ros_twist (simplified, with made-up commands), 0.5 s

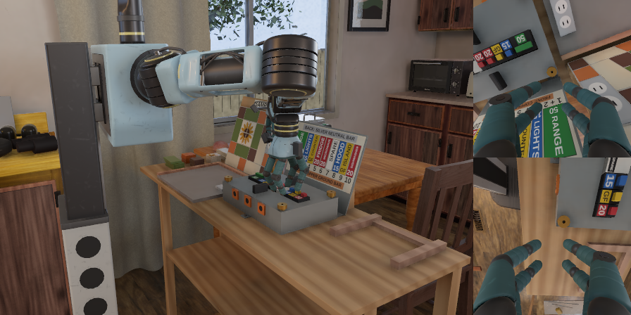R 370 -214 147, 1 0 -100, 98 19 1, 31, tips 18 -23 131, 19 24 131, -19 24 131, -19 -24 131. L 544 140 178, 1 0 -100, 24 97 0, 32, tips 18 24 131, 19 -24 131, -19 -23 131, -19 23 131. Base. Camera -147 -1078 497, 39 88 -26, 91 -41 -2

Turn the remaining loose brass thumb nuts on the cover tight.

right_twist: {linear: {x: -0.002, y: -0.004, z: 0.008}, angular: {x: 0.00, y: 0.00, z: 0.00}}
right_gripper: {position: 0.031}
right_thumb: {thumb_x: 0.000, thumb_y: 0.000, thumb_z: 0.000}
right_index: {index_x: 0.000, index_y: 0.000, index_z: 0.000}
right_middle: {middle_x: 0.000, middle_y: 0.000, middle_z: 0.000}
right_ring: {ring_x: 0.000, ring_y: 0.000, ring_z: 0.000}
left_twist: {linear: {x: -0.044, y: 0.038, z: -0.068}, angular: {x: 0.00, y: 0.00, z: 0.00}}
left_gripper: {position: 0.031}
left_thumb: {thumb_x: 0.000, thumb_y: 0.000, thumb_z: 0.000}
left_index: {index_x: 0.000, index_y: 0.000, index_z: 0.000}
left_middle: {middle_x: 0.000, middle_y: 0.000, middle_z: 0.000}
left_ring: {ring_x: 0.000, ring_y: 0.000, ring_z: 0.000}
cmd_vel: {linear: {x: 0.000, y: 0.000}, angular: {z: 0.000}}
